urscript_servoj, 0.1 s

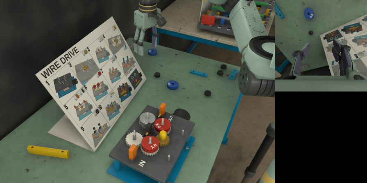R joints 67 107 -70 110 -67 102 -112, 647 -60 991, 0 0 -100, 33 94 0, 69. Torso joints 613. Base. Camera 263 681 1467, 38 -66 -65, -87 -49 0
servoj([1.1633, 1.8621, -1.2216, 1.9135, -1.1680, 1.7825, -1.9563])
rq_move(108)
set_torso([0.613])
set_base([0.000, 0.000, 0.0000])

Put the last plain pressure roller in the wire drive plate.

servoj([1.2358, 1.8510, -1.2661, 1.8296, -1.2119, 1.7774, -2.0956])
set_base([0.000, 0.000, -0.0001])
